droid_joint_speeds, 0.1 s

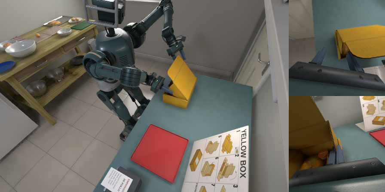R joints 107 16 -131 131 -164 99 135, 467 -81 109, 96 -2 -27, -3 -100 -2, 2. L joints 136 48 -124 130 -99 60 62, 443 163 176, 54 -9 -84, -33 -94 -11, 64. Torso joints 371. Base. Camera 649 -699 755, -36 58 -73, 89 46 -7

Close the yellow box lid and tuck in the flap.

[0.00, 0.00, 0.00, 0.00, 0.00, 0.00, 0.00, 1.00, 0.03, 0.19, 0.18, -0.55, 1.12, 0.38, -2.26, 0.32, 0.000, 0.000, 0.000, 0.00]
